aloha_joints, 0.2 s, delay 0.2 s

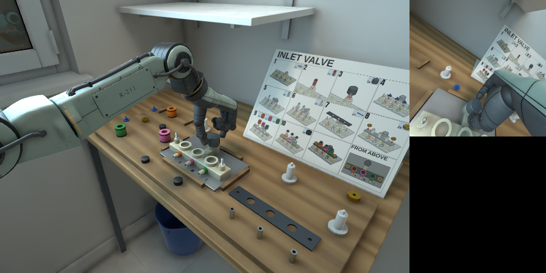R joints 52 8 95 -6 -66 10, 424 -436 85, -1 0 -100, 49 -87 0, 25, tips 19 25 149, 19 87 150, 8 52 88, -14 49 78. Torso joints 782. Base. Camera -176 -351 448, 85 -8 -52, -11 -99 -2
[0.899, 0.132, 1.658, -0.110, -1.157, 0.175, 0.22, 0.019, 0.025, 0.149, 0.019, 0.087, 0.150, 0.008, 0.052, 0.088, -0.014, 0.049, 0.078, 0.782, 0.000, 0.000, 0.000]

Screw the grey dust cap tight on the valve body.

[1.025, 0.172, 1.605, 0.276, -1.191, -0.454, 0.22, 0.019, 0.026, 0.149, 0.019, 0.086, 0.150, 0.008, 0.052, 0.089, -0.014, 0.049, 0.079, 0.782, 0.000, 0.000, 0.001]
